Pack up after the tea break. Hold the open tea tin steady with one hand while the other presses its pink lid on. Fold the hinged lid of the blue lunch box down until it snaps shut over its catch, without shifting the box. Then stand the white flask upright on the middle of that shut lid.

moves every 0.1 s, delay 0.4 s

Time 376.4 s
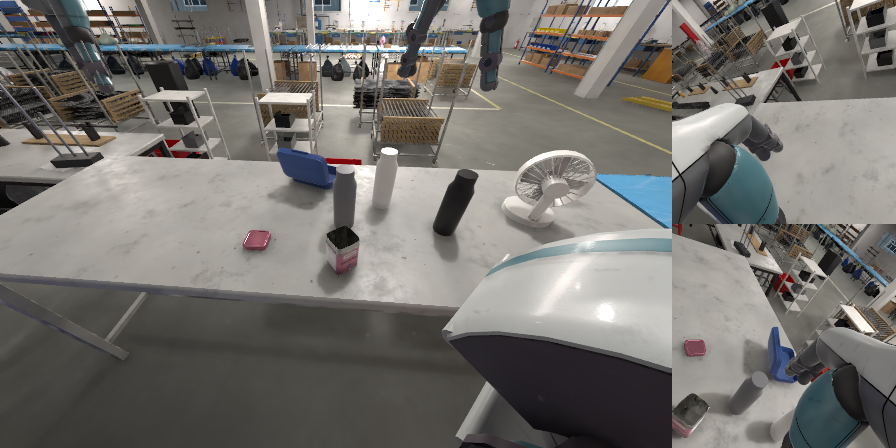C542 R547515358499600500435499576119t521486652i530630654m506630655e658518306 L394520375500600500564500424119t521513652i530370654m506370654e383484243 E460543

hold
R498507501498501502500 L505508500500502500500t500497501i500503501m500504500
R496517503495503506500 L513520501500506500500t500496501i500505501m500505500
R493528505493504510500 L521533501500511500500t500496501m500505500
R491536506491505513500 L526541502500514500500t500496501i500503501m500502500e489518499
R490541506489506514500 L529546502500515500500t500491502i500506501m500504500e489520499
R490542506489506515500 L531547502500516500500t500499500i500501500m500501500e490521501
R490543506489506515500 L531548501500516499500e490524504
R500499500500500499500 L499500500500500500500i500496499
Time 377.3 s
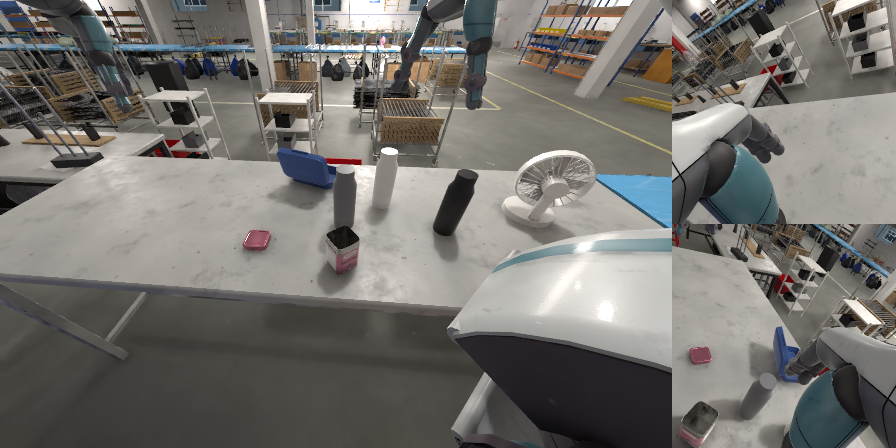C542 R544526359487599491439499579119t521486652i530630654m506630655e662520299 L402532376500600500554500416113t522509653i530375655m506375654e380489243 E460543

Lm500499500
hold
hold
L499500500
hold
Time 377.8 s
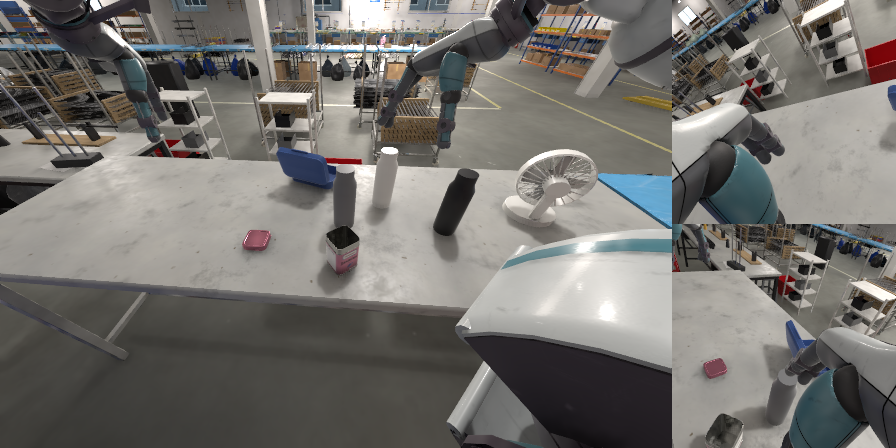C542 R541533360477596484443500582119t521486652i530630654m506630654e664520294 L408541376498600500544501410111t522508653i530376655m506376654e378493243 E460543

R499499500 E508499
E528496
E557492
E588488
E617484
E641481
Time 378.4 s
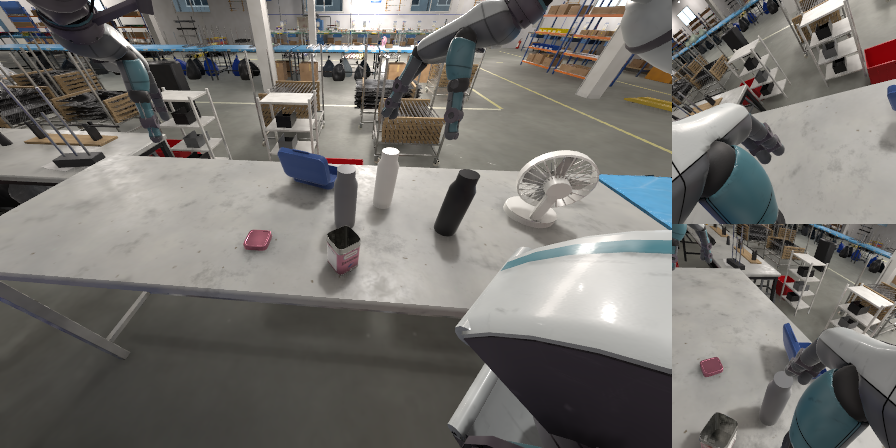C542 R545534359477596484445501584119t521486652i530630654m506630654e665521290 L412541379499600500542501409111t522508653i530376655m506376654e379493247 E461543

E659479
L499500500 E668478
E669477
E662478
E647480
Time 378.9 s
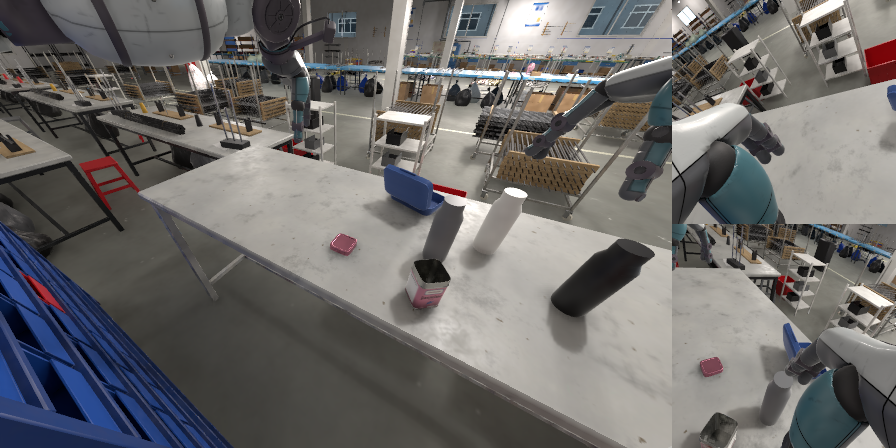C538 R611535313472596500501501600119t521486652i530630654m506630654e671522189 L512543404499600501484501401111t522508653i530376655m506376654e410495313 E495538

E624483
E595487
E562492
hold
hold
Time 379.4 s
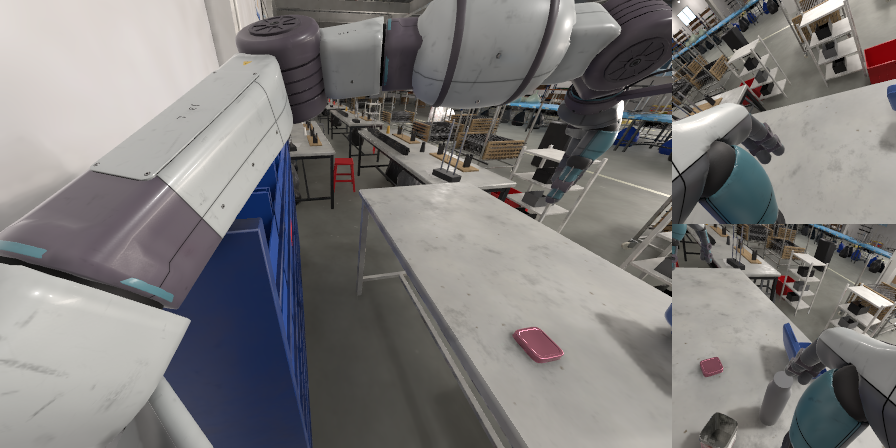C531 R638538207481596520574501567119t521486652i530630654m506630654e589525078 L637545341500600501417501445111t522508653i530376655m506376654e502497354 E543532

hold
hold
hold
hold
hold
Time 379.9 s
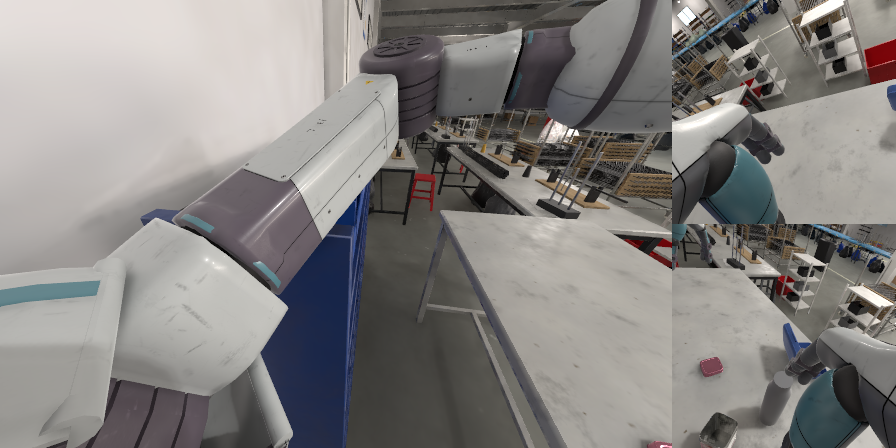C530 R631538179486596524587501550119t521486652i530630654m506630654e554525063 L658546310500600501407501464111t522508653i530376655m506376654e529498352 E555530

Le498492497
Le496481492
L500499500e493472488
Le493472487
Le495472485
Le495473484
Le496478486
L500500501
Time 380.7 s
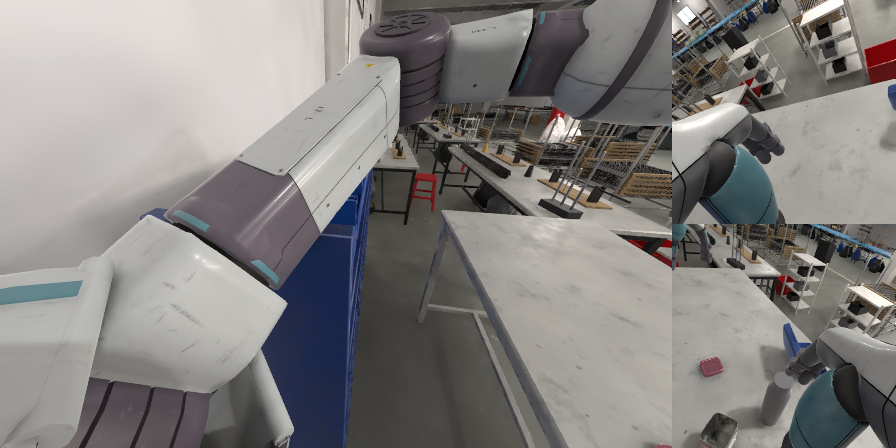C530 R630538178486596524587501550119t521486652i530630654m506630654e554525062 L658546310500600501407500464111t522508653i530376655m506376654e527488347 E555530

hold
hold
hold
hold
E498500
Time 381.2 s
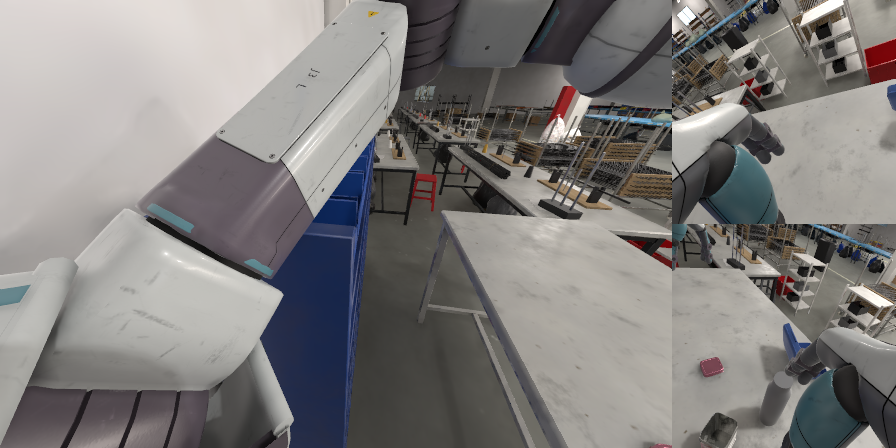C530 R631538179486596524587501550119t521486652i530630654m506630654e555525063 L658546310500600501407501464111t522508653i530376655m506376654e525480342 E555530

E487502
E464505
E434509
E403513
E375517
E353520
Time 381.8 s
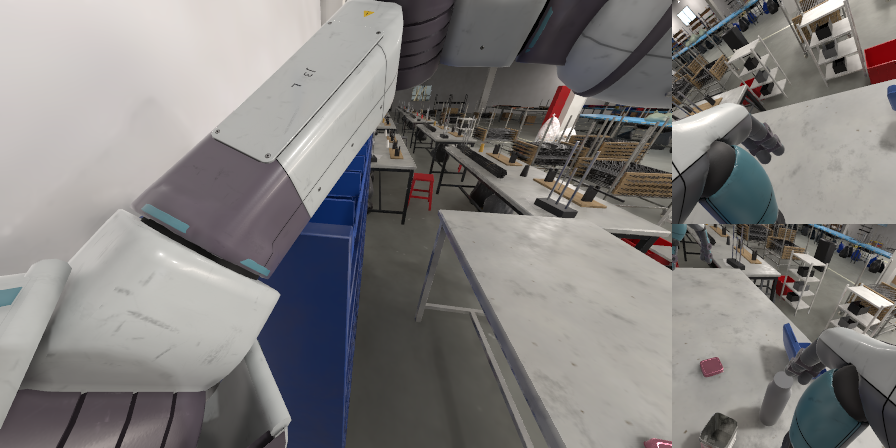C530 R633538184485596523584501554119t521486652i530630654m506630654e562525065 L654546317500600501408501460111t522508653i530376655m506376654e520480343 E552530

E338522
E331523
E332522
E342521
E359519
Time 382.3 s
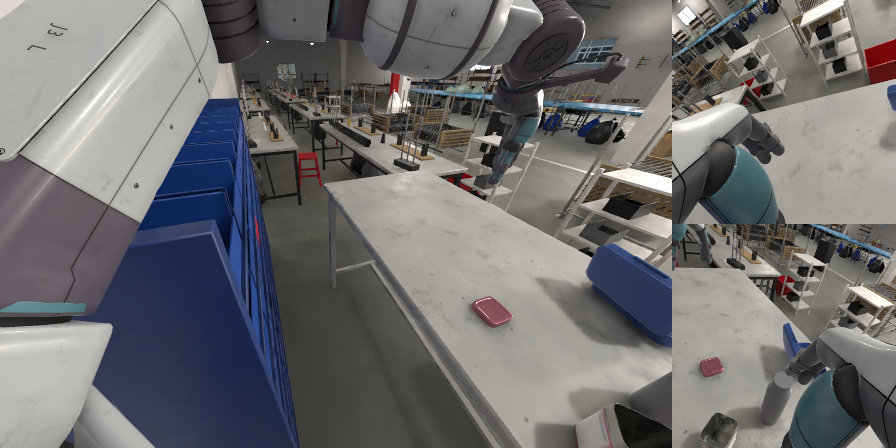C535 R633536270474596510536501593119t521486652i530630654m506630654e647523132 L573544389499600501450501413111t522508653i530376655m506376654e449478331 E516535

E384516
E414512
E448507
hold
hold
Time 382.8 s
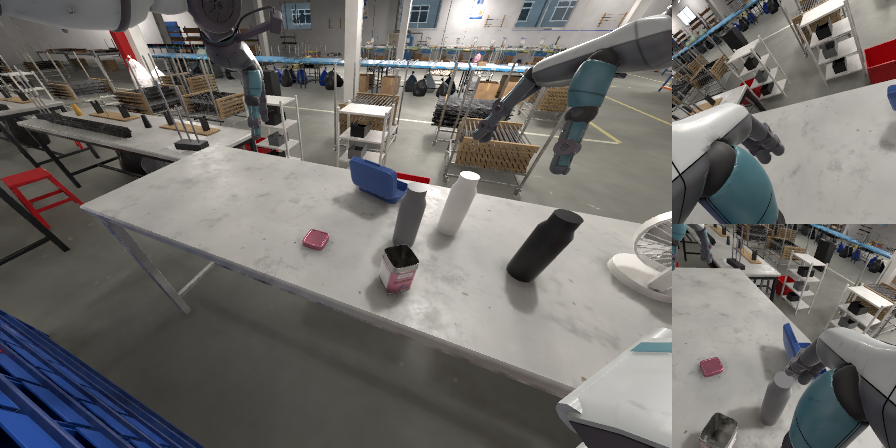C541 R564534351475596488458501591119t521486652i530630654m506630654e673521265 L436541391499600500527501404111t522508653i530376655m506376654e392476261 E470541

hold
hold
hold
hold
R498511501498501504500 L505508500500495500500
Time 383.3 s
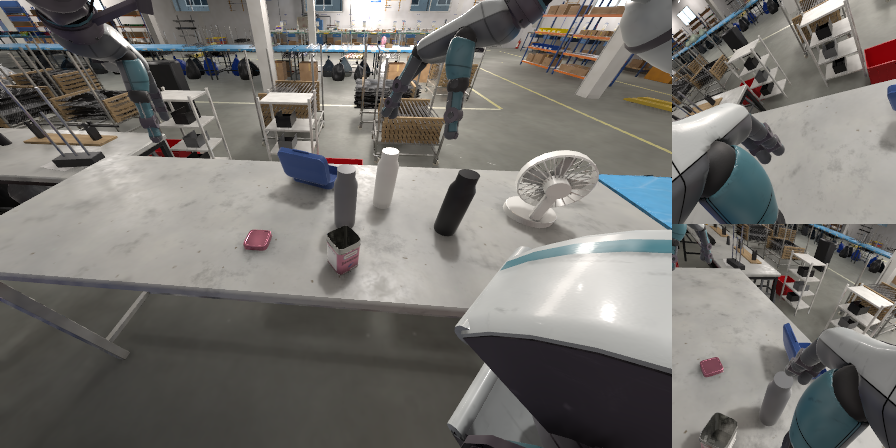C542 R541534360478596484443501582119t521486652i530630654m506630654e663520295 L408541376499600500544501410111t522508653i530376655m506376654e388475241 E460543

R495523503494503508500 L511517500500489500500e512493509
R493533505491505511500 L517526501500485500500e518492516
R492538507490506513500 L519528502500483500500
R491542507490506515500 L521532502500481500500e513506523
R490543506490506515500 L520532502500481500500e506519527
R489543505489506515500 L519532501500481500500e504524528
R488543505489507515500 L519532501499481501500e512517528
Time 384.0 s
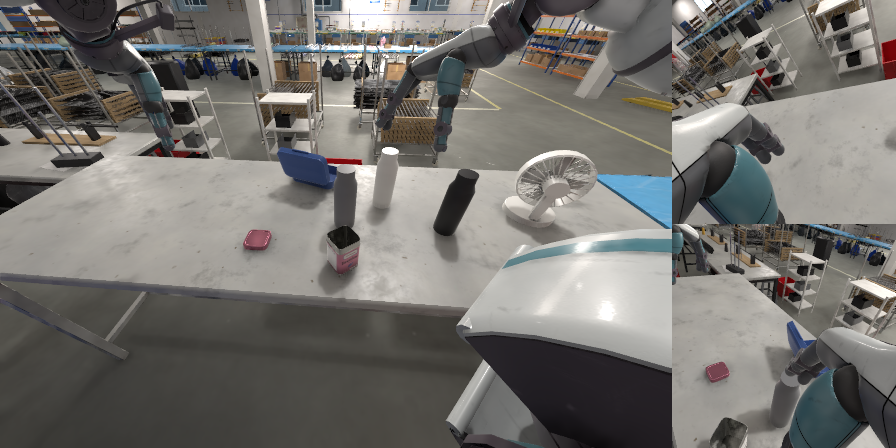C542 R538543361466591476446502584119t521486652i530630654m506630654e665522291 L413548376499600500558501419111t522508653i530376655m506376654e394473246 E460543

R488545506489507515500 L521532501499481501500e520510529
R490549505490506514500 L522532502499481501500e523510530
R490551504491506513500 L522531502500481500500e523511529
R488552502492505511500 L521534501500481500500e524514530
R488548499495503507500 L519536501500481500500
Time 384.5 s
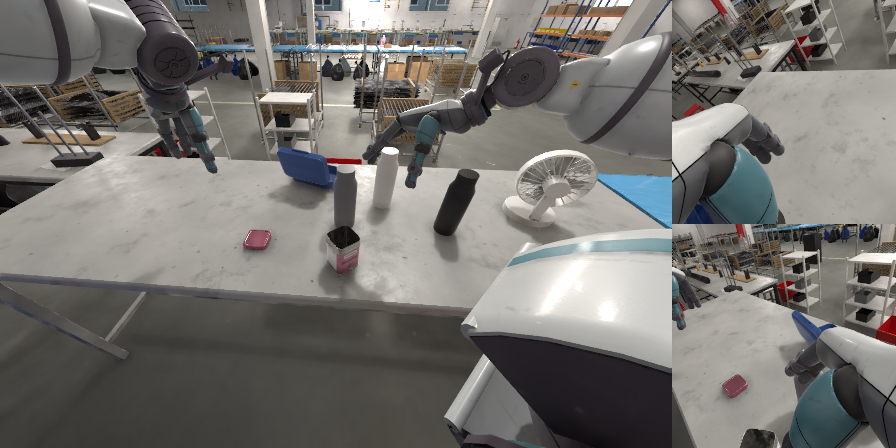C542 R532564364441573465455506589119t521486652i530630654m506630654e667526288 L423565376500600500582500443111t522508653i530376655m506376654e400481260 E460543

R490542497 L519541501499482500500e512535530
R493534497e498499510 L517545501499484500500e499556529
R494527497e496502510 L514550501500487500500e492569524
R496517498e498504506 L508552499499492500500e488570518
R498502500500501500500 L503540501e493549510
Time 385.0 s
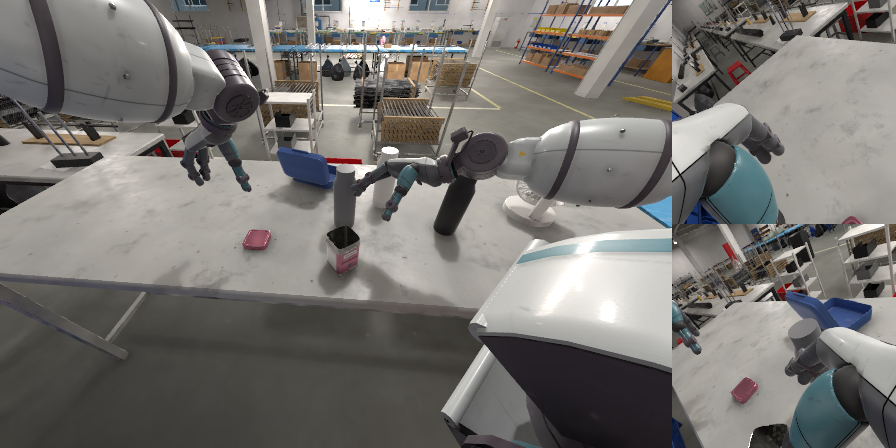C542 R526589365427556461460510591119t521486652i530630654m506630654e665532295 L434582377500600500597500475111t522508653i530376655m506376654e409491275 E460543

L501538499e496534506
L501529499e497527504
L499499499500500500500
R499501499 L499503499
hold
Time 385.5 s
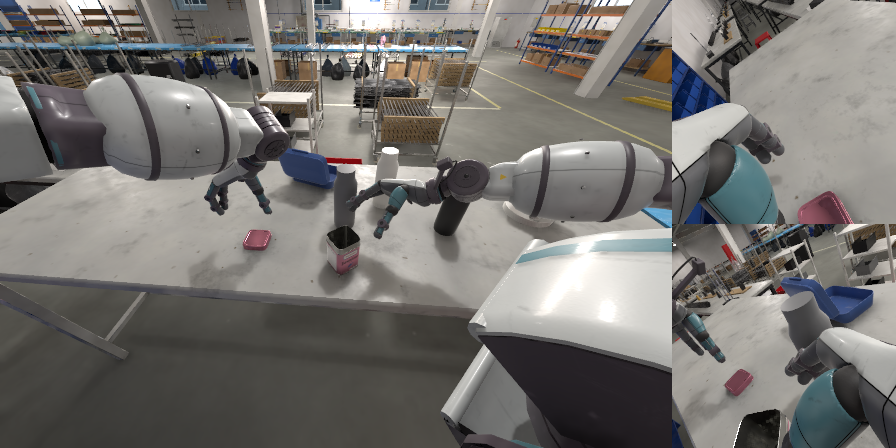C543 R524598364426556462461510591119t521486652i530630654m506630654e664533297 L439605377500600499600499491112t522508653i530376655m506376654e405517282 E460543

hold
hold
R500500499 L500500499
R500501499e500499502 L500502499e501500500
R500502500e500496504 Le504497500
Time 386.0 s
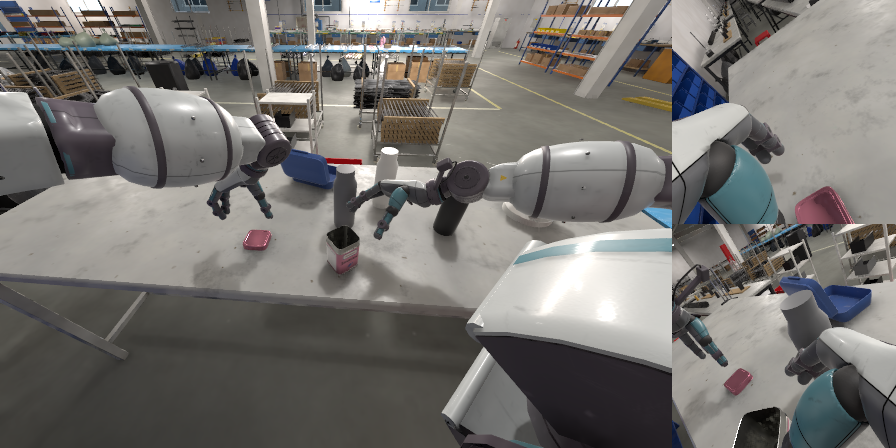C542 R524598364426556462461510591119t521486652i530630654m506630654e664533298 L439605377500600499600500491112t522508653i530376655m506376654e405517282 E460543

Re500493506 L500502501e507493499
Re500490508 Le509493498
Re500488509 Le511491497
Re499488509 Le513490496
Re499488509 Le514491496
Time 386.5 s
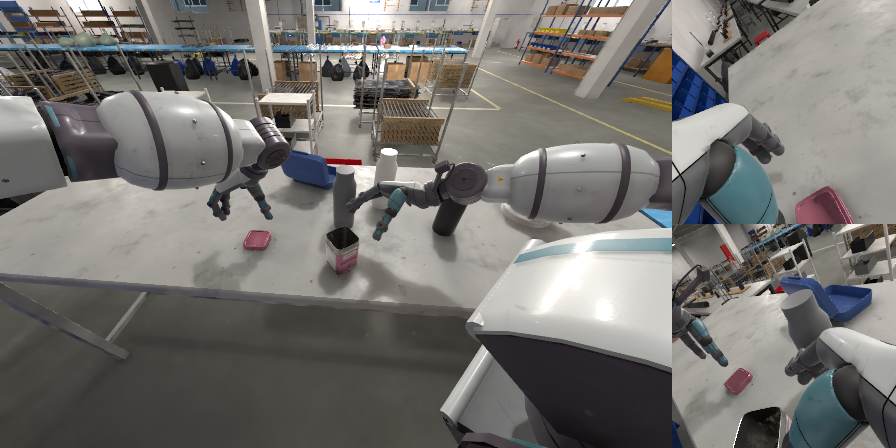C542 R522601365426556462461510591119t521486652i530630654m506630654e663534300 L438608378500600499600500491112t522508653i530376655m506376654e406518283 E460543

Re500489508 Le515490495
R501501501e500490507 L500500500e515491495
R501500500e500492505 L500499500e513493494
R500499500e500494504 L500499499e510495495
R500498500e500496502 L500499500e506497497
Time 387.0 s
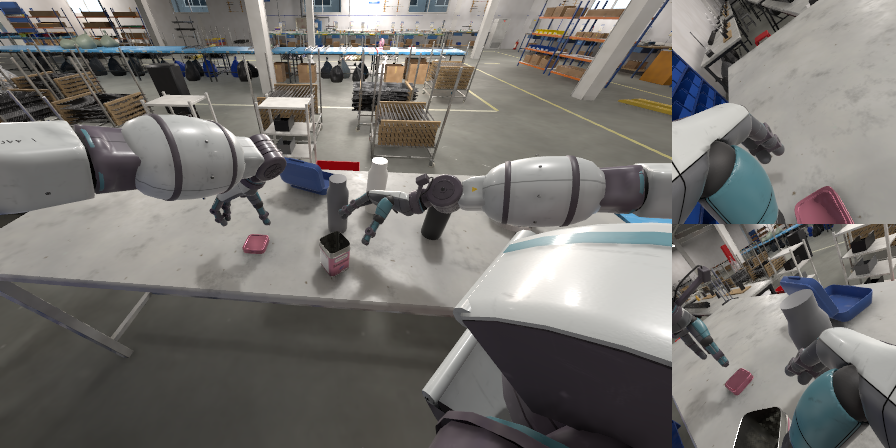C542 R516613372426556462461510591119t521486652i530630654m506630654e657541311 L432620385500600499600500491112t522508653i530376655m506376654e407525289 E460543

R500500500e500498501
Re500499500 L500500500
hold
hold
hold
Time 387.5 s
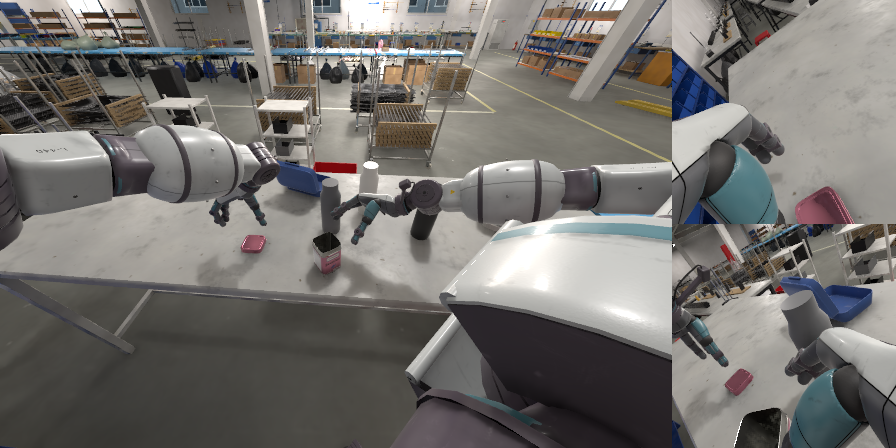C542 R511619378426556462461510591119t521486652i530630654m506630654e652545319 L427626392500600499600499491112t522508653i530376655m506376654e406529293 E460543

R494511497501499499500t500502501i500498501m500497500 L501511500501498500500t500497500i500502500m500503500e498519501
R488525493501498498500t500505501i500495501m500495500 L503527500501496500500t500495500i500504500m500505500e497541502
R482536491501498498500t500504501i500496501m500495500 L503541500500494500500t500495500i500504500m500505500e498556502
R480538492501498498500t500505501i500495500m500495500 L502542502501494501500i500504500m500504500e501556501
R481536491t500505500i500496500m500495500 L502539501t500495500m500502500e502553498
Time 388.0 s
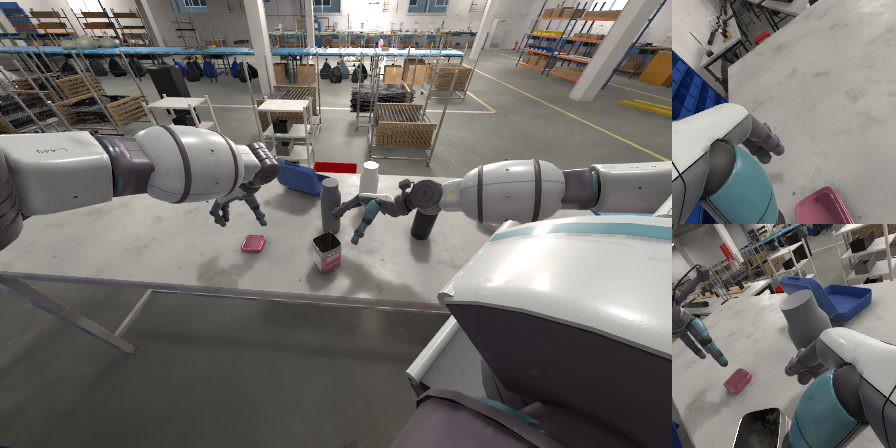C542 R511619378426556462461510591119t521486652i530630654m506630654e651545320 L427626391500600499600500491111t522508653i530376655m506376654e406531293 E460543

R485531491t500508502i500497501m500498501 L502532500501498501500t500499500i500500499e502547496
R489523493501500499500t500501500i500499500m500499500 L501523499i500500499e502538495
R493518495501500499500t500502500i500498500m500499500 L500518498e502531495
R496512497t500508501i500494501m500496500 L500510500i500501500e501517496
Rt500498500i500501500m500499500
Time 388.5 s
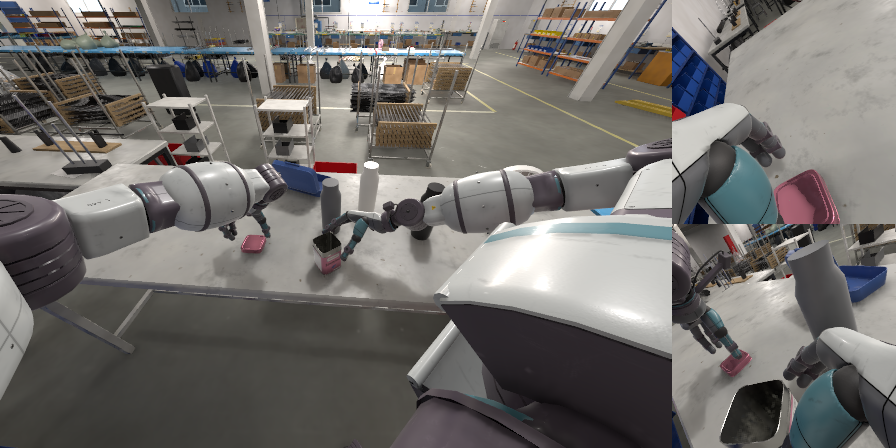C543 R503638372430559460458511590107t522495653i530621655m506622654e643548333 L429645391500600500600500499098t522500653i530382655m506382654e406558292 E460543

R501502500t500497499i500502499 L500501500
hold
hold
hold
Rt500503500i500496500m500497500 Lt500497500i500505500m500504500
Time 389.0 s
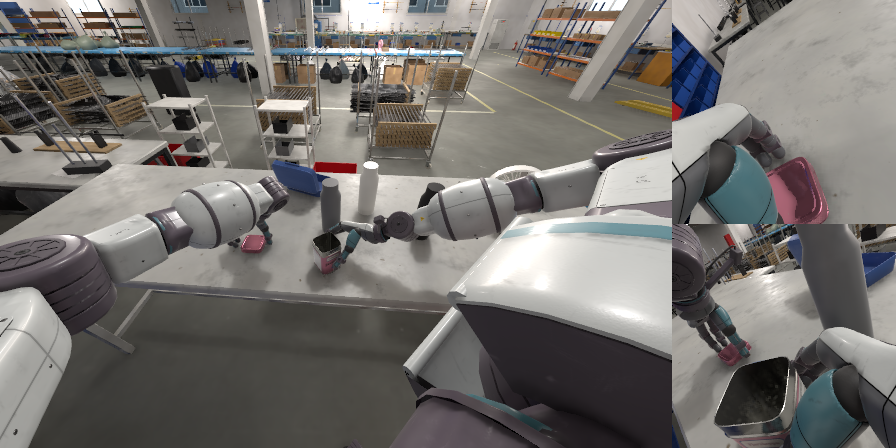C542 R500644371430560461458510590101t522498654i530619656m506620655e639549337 L428651391500600500600500500098t522501653i530383654m506382654e407566291 E460543

Rt500507500i500493500m500493500 Lt500493500i500509500m500507500
Rt500509500i500490500m500490500 Lt500490500i500511500m500510500
Rt500510500i500490500m500489500 Lt499489500i500511500m500510500
Rt500511500i500489500m500489500 Lt499489500i500506500m500511500
Rt500511500i500494500m500489500 Lt500497500m500501500
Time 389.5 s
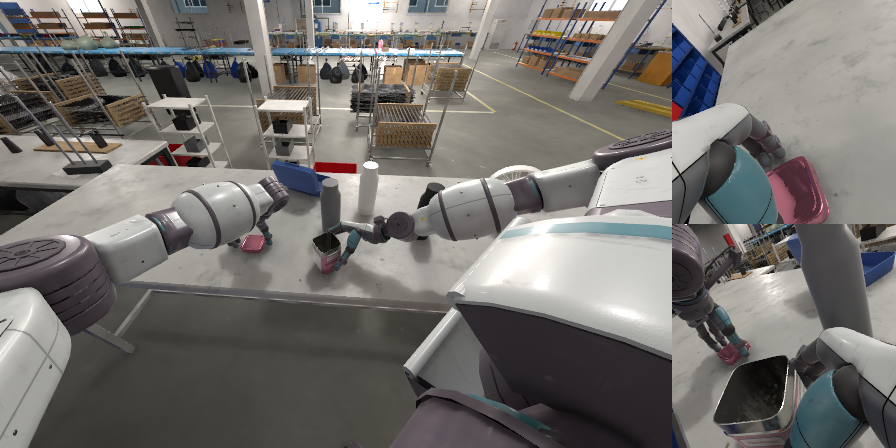C542 R500644371430560461458510590101t522497653i530618654m506619655e639549337 L428651391500600501600500500094t522499653i530386654m506384654e407567291 E460543

Rt500504500i500494500m500500499 Lt501486500i500510500m500503499
Rt500503500i500497500m500499499 Lt502474498i500517499m500506499
Rt500514500i500491500m500495499 Lt502471498i500518499m500508499
Rt501524498i500485499m500490499 Lt502469497i500520498m500510499
Rt501528497i500483499m500489499 L500492500i499521498m500511499e498502498
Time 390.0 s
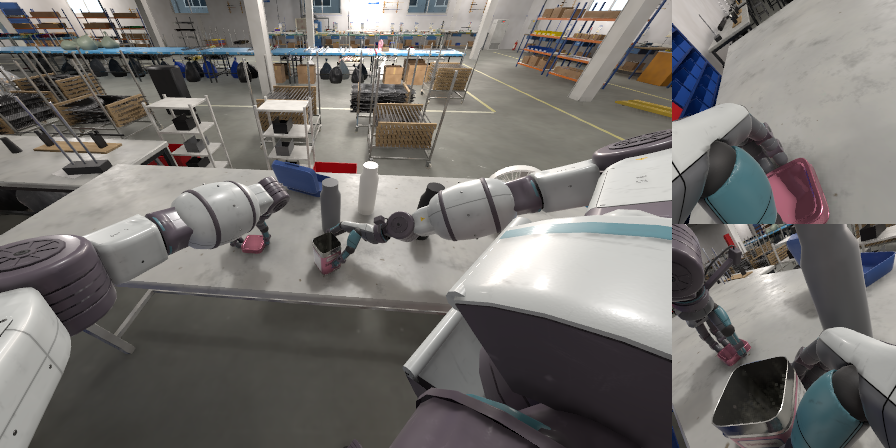C542 R500644371430560461458510590073t522511653i530603654m506605655e639549337 L428651391500600501600500500078t521492653i530395654m506393654e406566291 E460543

Rt502529496i500481498m500488499 L500478500e495505496
L505464499500502500500e492505494
Rt502528496i500483497 L513456496500506500500e490495495
Rt501526497i499484498 L525455492500511500500
Rt501525497i499485498m500490499 L535458490500514500500e491476499
Rt501524497 L542464487499517500500e494472501
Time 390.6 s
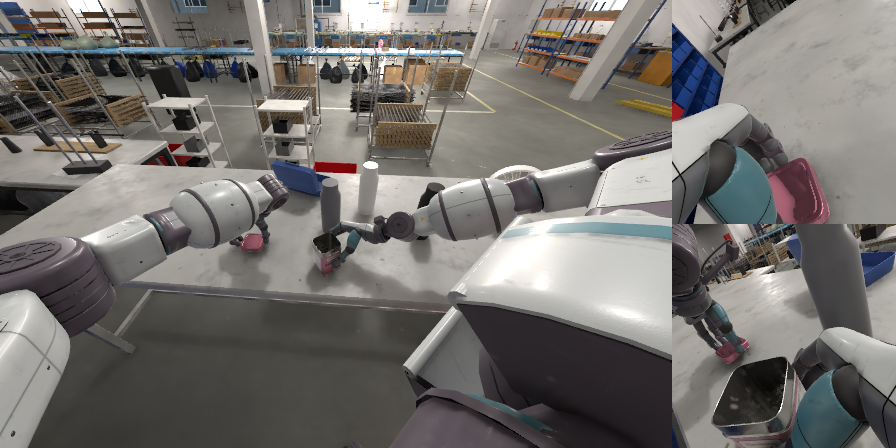C542 R500644371430560461458510590069t522513654i530600655m506604654e639549337 L428645391500600501600500499075t522491654i529396654m506394654e404568289 E460543

Rt501523498i500486499m500491499 L544466487499518500500e497473502
L545467486499519500500e499477502
Rt501522498i500487499 L546470486499519499500e501481503
L546474486499519499500e502484504
L547481486499519500500e505487505
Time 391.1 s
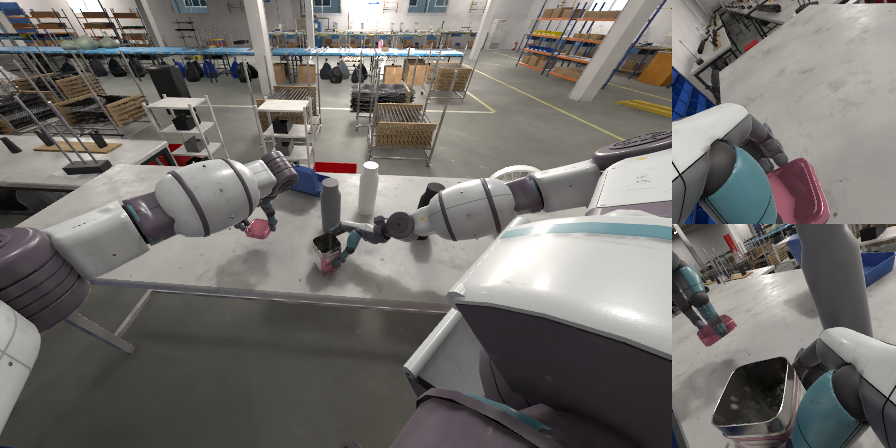C542 R500644371430560461458510590069t521513653i529600655m506604655e639549337 L444624386499600501597501476075t522491654i529396654m506394654e400557289 E460543

L548488486499520500500e507491505
L548493486499520499500e507502504
L546497486500519499500e508507504
L545500486500519499500
L542500487500517500500
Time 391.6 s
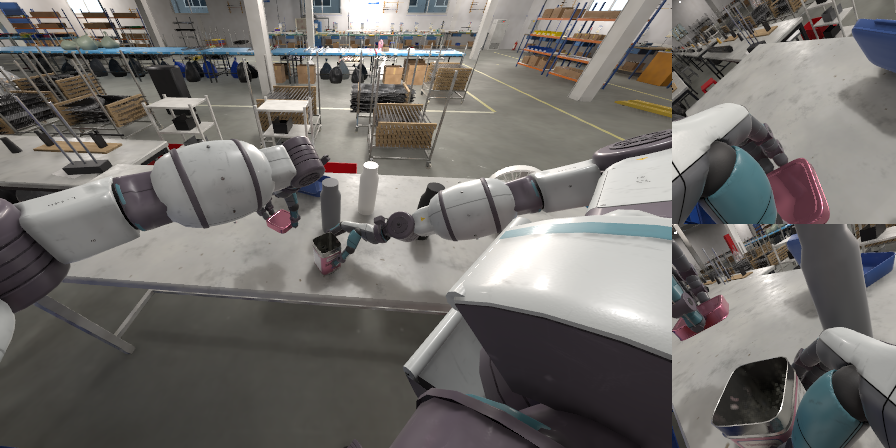C542 R500644371430560461458510590069t521512654i530600655m505604655e639549337 L468611379499600501584501445075t522491654i529396654m505394654e402549291 E460543

L537503489499515500500
L528508492499512499500
Rt502521498 L516514496500507499500e503506502
L505514498500503499500e500505501
L501508499
